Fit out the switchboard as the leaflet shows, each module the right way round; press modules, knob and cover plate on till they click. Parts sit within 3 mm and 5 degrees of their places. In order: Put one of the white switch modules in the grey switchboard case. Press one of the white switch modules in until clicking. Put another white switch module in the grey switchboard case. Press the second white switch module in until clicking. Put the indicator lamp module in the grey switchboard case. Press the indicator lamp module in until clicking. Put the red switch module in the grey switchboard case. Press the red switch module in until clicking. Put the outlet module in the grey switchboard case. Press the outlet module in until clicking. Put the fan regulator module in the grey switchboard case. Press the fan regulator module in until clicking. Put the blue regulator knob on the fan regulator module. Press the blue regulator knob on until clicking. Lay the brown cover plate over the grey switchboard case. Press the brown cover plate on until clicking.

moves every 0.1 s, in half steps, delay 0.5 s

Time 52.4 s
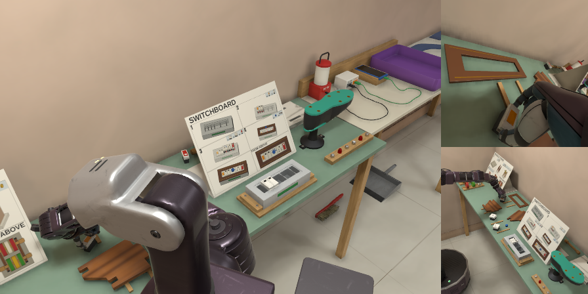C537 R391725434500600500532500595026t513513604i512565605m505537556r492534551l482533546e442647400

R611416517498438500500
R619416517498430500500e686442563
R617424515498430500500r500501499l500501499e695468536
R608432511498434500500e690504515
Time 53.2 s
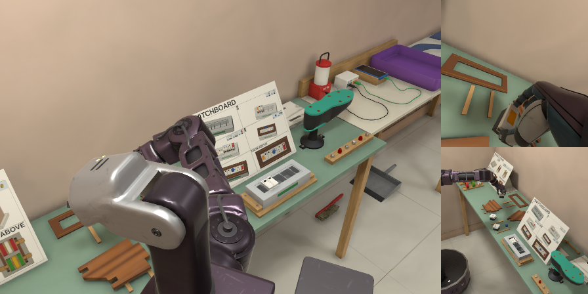C537 R416696439500600500479500598026t513513604i512565605m505538553r492535548l482534544e478625423

hold
hold
hold
hold
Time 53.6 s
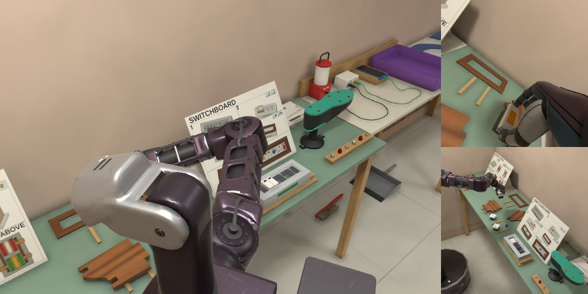C537 R432688441500600500448500586026t513513604i512565605m505538553r492535547l482535543e509626424

R500504498e502506500
R500516498e502518500
R500532498e500532500
R500546498e500540500
R500550498e498542500
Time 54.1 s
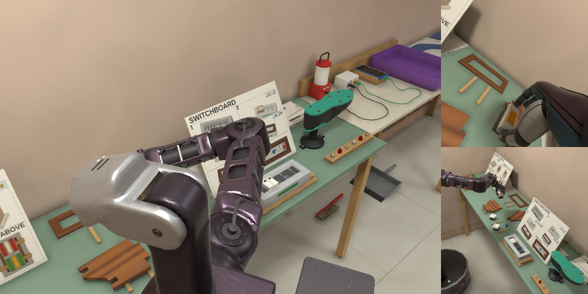C537 R432688441500600499448500585026t513513604i512565605m505538553r492535547l482535543e511627424

R498542498e500540500
R498534498e502538500
R500524498e504538499
R500512498e504524499
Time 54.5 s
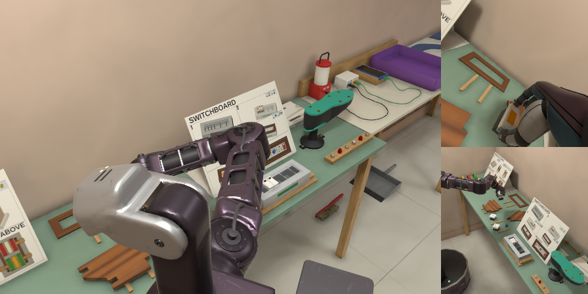C537 R432692441500600499448500585026t513513604i512565605m505538553r492535547l482535543e511630424

hold
hold
hold
hold
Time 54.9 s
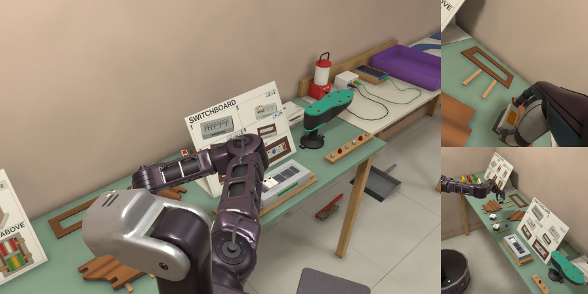C537 R432702441500600499448500585026t513513604i512565605m505538553r492535547l482535543e510639424

B499499499
B497492493
B492480484
B486468473
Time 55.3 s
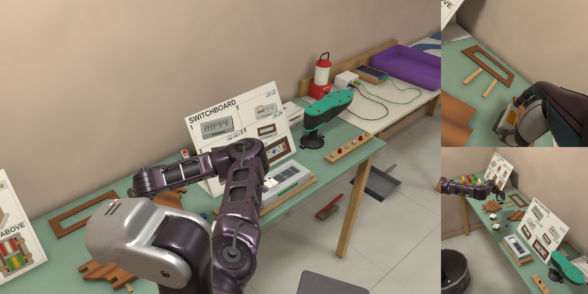C537 R432703441500600499448500585026t513513604i512565605m505538553r492535547l482535543e511641424

B481459465
B477452459
B476448456
B475447454
B477451457
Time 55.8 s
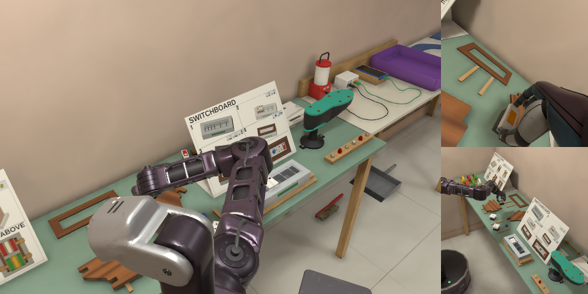C537 R437702444500600500450500586026t513513604i512565605m505538553r492535547l482535543e516641426

B480457463
B484464470
B489476479
B494488489
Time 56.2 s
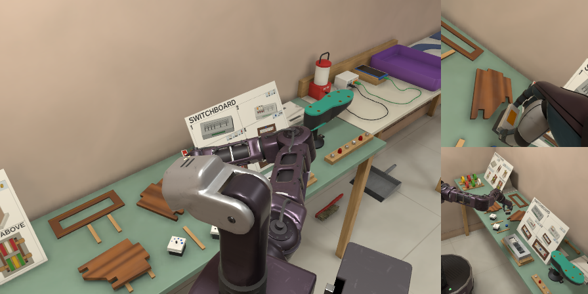C537 R465703463500600499458500591026t513513604i512565605m505538553r492535547l482535543e546642437

hold
Rt500513498r500501500
hold
hold
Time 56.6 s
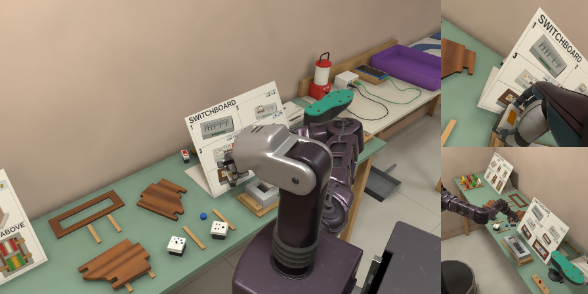C537 R505703481499600499470500596026t513513604i512565605m505538553r492535547l482535543e576641445

hold
hold
hold
R515502497500490500500
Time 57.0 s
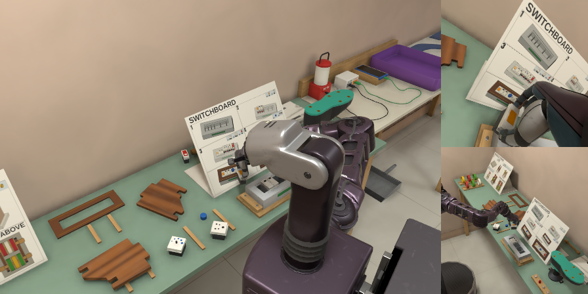C537 R510702483500600500472500596026t513513604i512565605m505538553r492536547l482535543e581641445

R538506494500478500500
R564512493502462500500
R579514492502452500500
R568514492500458500500
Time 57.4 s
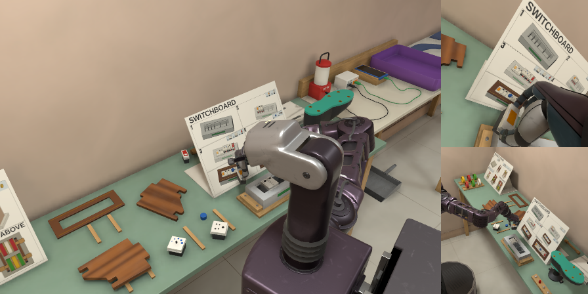C537 R510703483499600499472500596026t512513604i512565605m505538553r492536547l482535543e581641445

R546510494500472500500
R519506497
R504502499
hold
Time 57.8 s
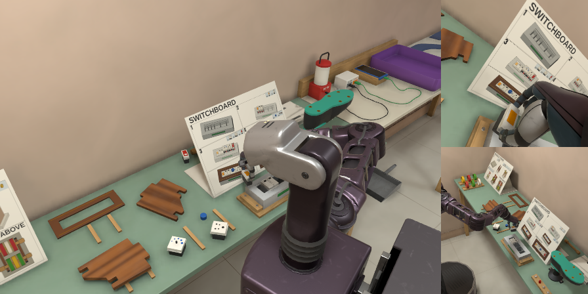C537 R515704483500600499462500593026t512513604i512565605m505538553r492536547l482535543e590644440

hold
R500504498
R500510498500498500500
R500518498
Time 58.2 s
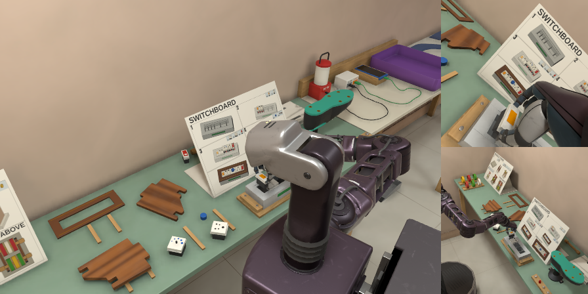C537 R528706482499600500440500580026t512513604i512565605m505538553r492536547l482535543e600647432

R498522498
R498524498
R498520500
R498512500
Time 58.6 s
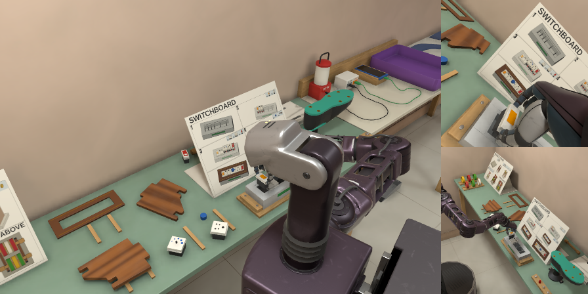C537 R528707481500600500440500580026t512513604i512565605m505538553r492536547l482535543e600647432

hold
hold
hold
R498508498
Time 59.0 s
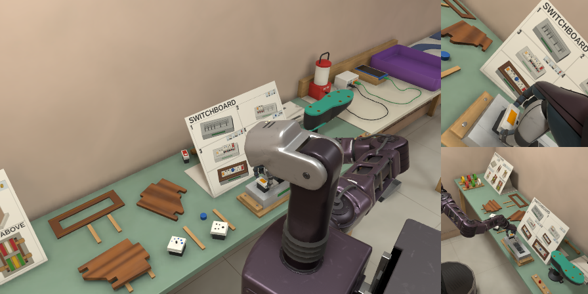C537 R528711481499600500439500579026t512513604i512565605m505538553r492536547l482535543e599647432

R498518498t501510499i501490499
R500518498t500503500i500497500
R500514498498502500500t500499500i500501500
R500508500t500497500i500503500
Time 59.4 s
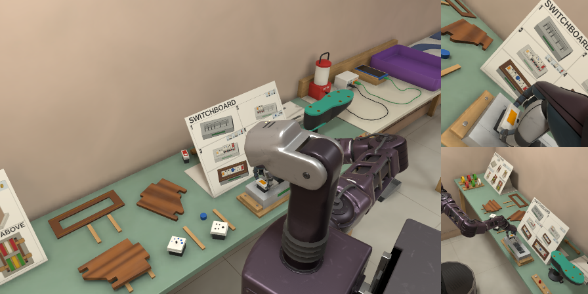C537 R528713482499600500439500579026t512513604i512566605m505538553r492536547l482535543e599647433

R500504500t500495500i500505500
R500492498500500498500t500493500i500506500m500499504r500498502l500499503
R498478500t501495500i501505500m500500505r500498505
R488474510t501498500i501502500m500500505r500499504l501498505
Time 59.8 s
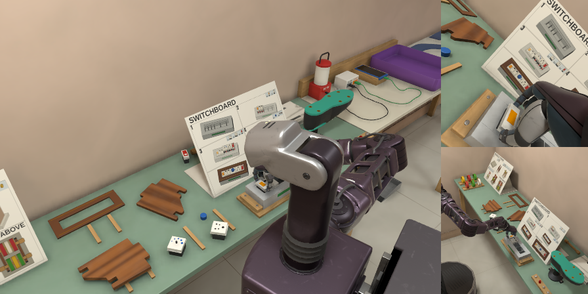C537 R528715481499600500439499579026t512513604i512566605m505538553r492536547l482535543e598647434

R480480521i501500500m500500505r500500502l500500503
R477494528t500501500i500499500m500500504r500500502l500500501
R477504528m500499504l500500501
R485514518
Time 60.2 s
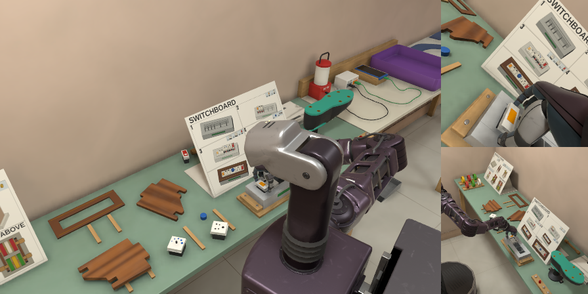C537 R528715482500600500440500580035t512507604i512572605m505537555r492535548l482535544e598647434

R493520507m500500501r500500502l500500501
R500526502l500500501
R502530500
R502530500t501506501r500500502l501499502
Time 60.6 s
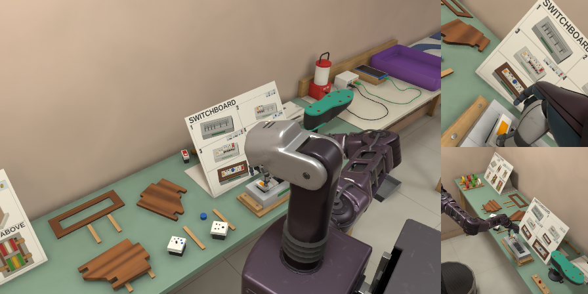C537 R525711485500600500440500580036t513506604i513573605m505537560r492534552l482534547e595646436

Rt502506501
Rt503507501
Rt503508501
R504512501t503507501i500501500
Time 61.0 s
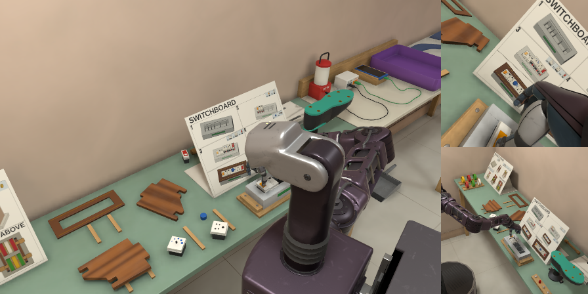C537 R523714488500600499439501580040t511502604i513573605m505537562r492534554l482534549e591645439

R504504501t504507501
R502490500
R500464500504500501500
R498436498t500501500
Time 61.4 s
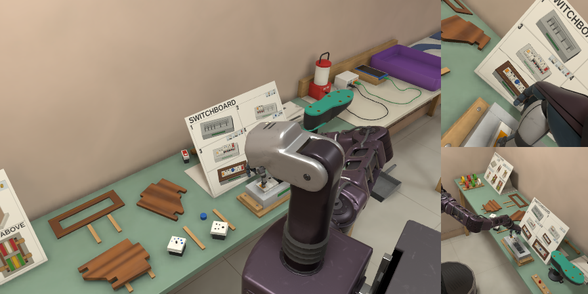C537 R523715488500600498439501580039t511503604i513573605m505537562r492534556l483533550e590645440

R499426496t499497499
R501430496t498496499
R498444500
R498464500t499498500
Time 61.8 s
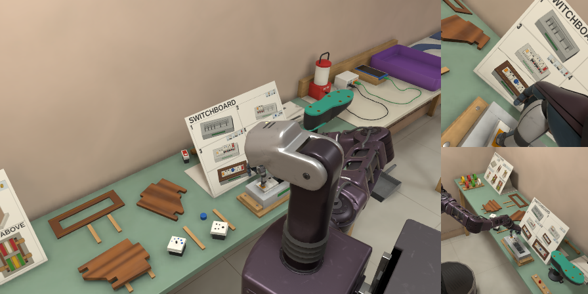C537 R523714488501600499440501580034t514508605i513573605m505537562r492534556l483533550e591645439

R498482498
hold
hold
R498498500
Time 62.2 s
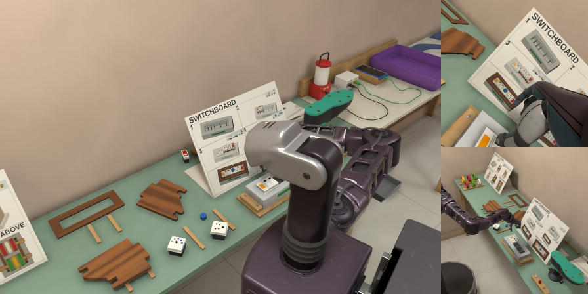C537 R523701488500600500439500580036t514507604i513573605m505537562r492534556l483533550e595645436

hold
B501500506
B504499516
B507497528
B511496539
B513495549
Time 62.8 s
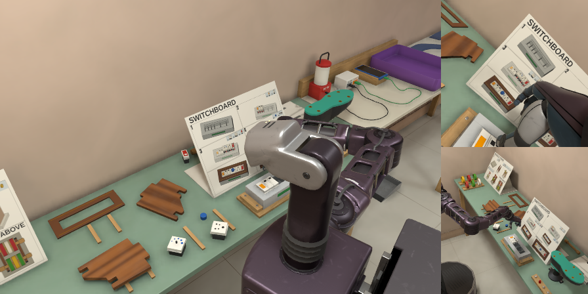C537 R523696488500600500439500580038t513505604i513573605m505537562r492534556l483533550e595645436

B515495558
B517495566
B519494573
B520493578
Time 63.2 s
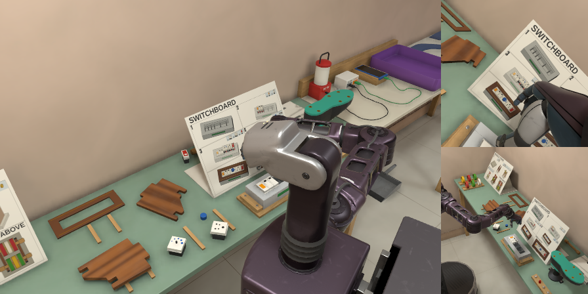C537 R516696488500600500436500577038t513505604i513573605m505537562r492534556l483533550e590645440

B521493579
B521494581
B521494581
B520494578
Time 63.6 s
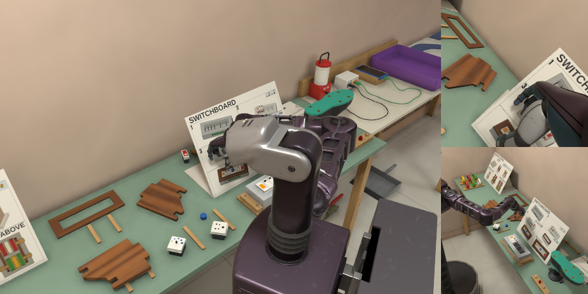C537 R487696489500600500424500565038t513505604i513573605m505537562r492534556l483533550e568645453

B520494574
B518494567
B516494561
B513495551
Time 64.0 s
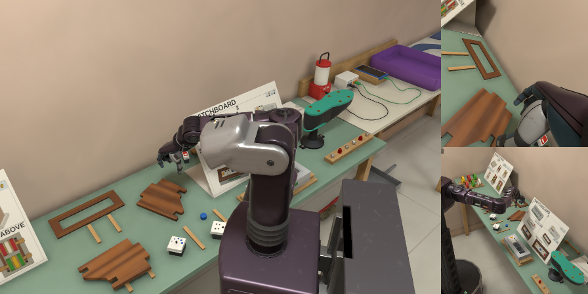C537 R447696481500600500411500546038t513505604i513573605m505537562r492534556l483533550e534645464

B510497541
B507498530
B505498519
hold
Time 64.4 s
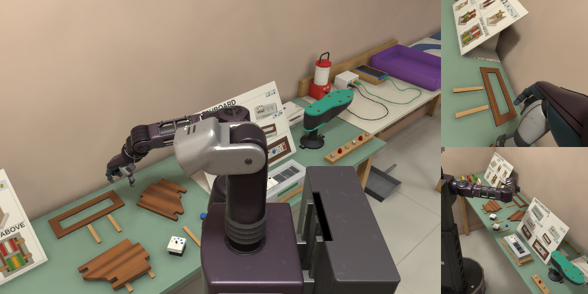C537 R411696464500600500403500526038t513505604i513573605m505537562r492534556l483533550e500645467

R502500500
hold
hold
hold
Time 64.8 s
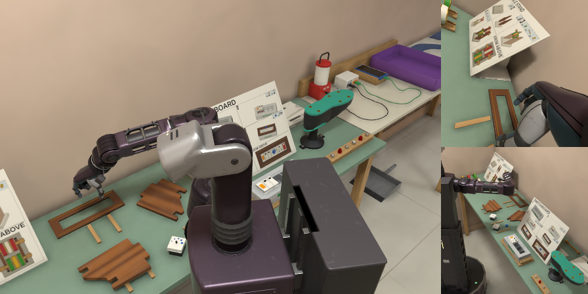C537 R393696452501600500401500513038t513505604i513573605m505537562r492534556l483533550e481645466

hold
R510502512504506499500
R525506529509516497500
R546514553517528497500
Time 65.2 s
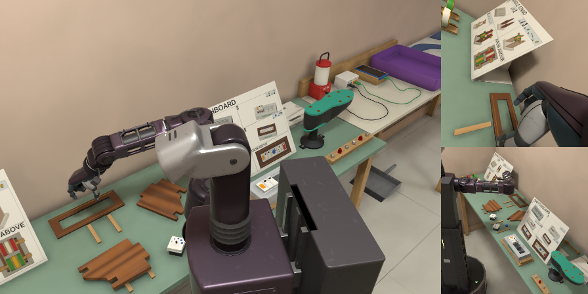C537 R391696451500600500401500512038t513505604i513573605m505537562r492534556l483533550e479645466

R560518574523538494500
R570522587526546490500
R573524592526548488500
R574524596527550486500e527506499
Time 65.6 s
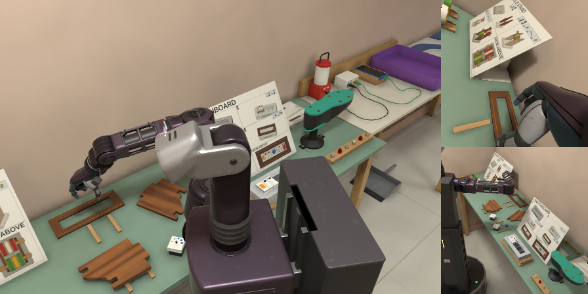C537 R392696451501600501401500514038t513505604i513573605m505537562r492534556l483533550e480645466

R576524599525550482500e516506499
R574524598524550480500e502496500
R574526598522550478500e487484502
R574526598520550477500e473480503
